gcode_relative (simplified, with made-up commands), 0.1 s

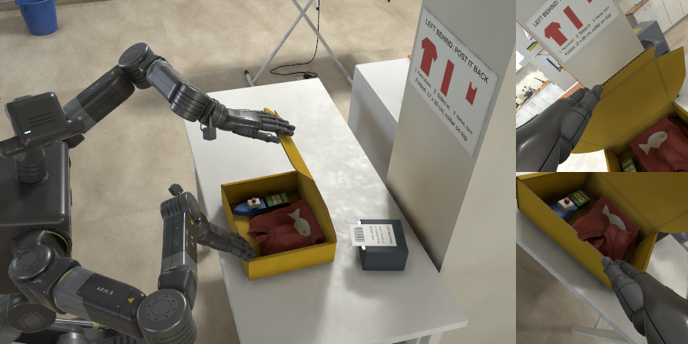R 432 -123 68, -19 -1 -98, 97 12 -19, 30, tips 56 104 74, 27 143 97, 4 154 102, -18 145 98, -40 123 85. L 581 9 285, 25 0 -97, -97 -1 -25, 30, tips 56 -104 75, 27 -143 97, 4 -154 102, -17 -144 98, -40 -123 85. Base. Camera 311 -1066 1187, 19 73 -66, 97 -25 0

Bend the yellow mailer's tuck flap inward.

T1 G91 G1 X0.0 Y0.0 Z0.0 A0.0 B0.0 C0.0 S29.4
T2 G91 G1 X2.8 Y0.4 Z-2.7 A0.0 B-2.6 C0.1 S29.8
